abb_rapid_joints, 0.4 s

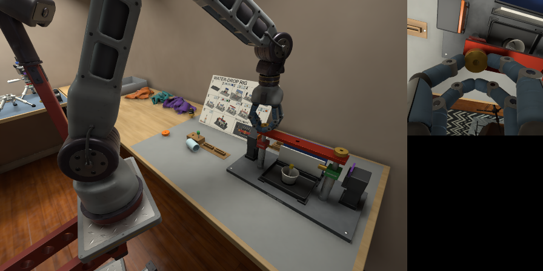R joints 12 21 105 0 54 51, 810 -106 974, 1 0 -100, 46 -89 1, 25, tips 19 -19 146, 18 22 147, -18 4 142, -18 -6 142. Torso joints 353. Base. Camera 355 -488 1291, 42 75 -52, 85 -52 -6
MoveAbsJ [11.7,21.1,104.9,-0.2,53.6,50.8], vmax, fine, tool0;
g_MoveTo 24.6;
Set_thumb [18.9,-18.6,146.4];
Set_index [18.4,22.0,146.8];
Set_middle [-18.4,4.4,141.9];
Set_ring [-18.4,-5.9,142.1];
Set_torso [353.0];
Set_base [0.0,0.0,0.0];

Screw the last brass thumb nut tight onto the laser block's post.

MoveAbsJ [9.9,21.0,105.2,-0.1,53.5,109.6], vmax, fine, tool0;
g_MoveTo 9.8;
Set_thumb [18.8,5.8,135.1];
Set_index [18.4,-13.8,129.8];
Set_middle [-18.4,-14.4,131.0];
Set_ring [-18.4,13.0,131.8];
Set_base [-0.2,0.1,0.0];
